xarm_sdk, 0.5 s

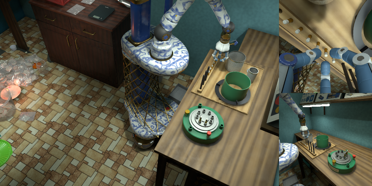R 318 297 142, 1 0 -100, 59 -81 1, 19, tips 0 -17 146, 15 8 146, -15 8 146. Base. Camera 1014 -939 1340, -51 40 -76, 62 78 0
arm.set_servo_cartesian([317.8, 297.4, 142.5, 179.6, -0.3, 35.9])
arm.set_gripper_position(111)
arm.move_thumb(0.0, -17.2, 146.4)
arm.move_index(15.1, 8.4, 146.2)
arm.move_middle(-15.1, 8.5, 146.1)
base.move(0.0, 0.0, 0.0)

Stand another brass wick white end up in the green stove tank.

arm.set_servo_cartesian([252.9, 379.7, 100.5, 180.3, -0.4, 39.1])
arm.set_gripper_position(112)
arm.move_thumb(0.0, -17.8, 146.2)
arm.move_index(15.2, 8.8, 146.1)
arm.move_middle(-15.2, 8.5, 146.1)
